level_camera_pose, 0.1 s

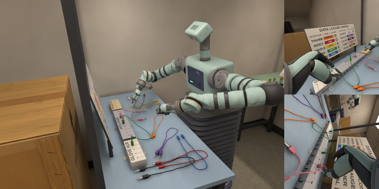R -90 565 1186, -56 83 -5, -8 -11 -99, 19, tips 13 18 105, 13 61 105, 6 37 62. L 78 478 841, -20 77 60, 98 21 5, 14, tips 13 -20 104, 13 -58 105, 5 -36 62. Base. Camera 1535, -2 40 92, 100 5 0
R477641547444583495492489401019t500500500i500500500m500500500 L520619460480577560598521505014t500500500i500500500m500500500 B500500500

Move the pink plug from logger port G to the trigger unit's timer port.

R469647538439579512476496403011t500501500i500499500m499500500 L520620460480577560598521505014
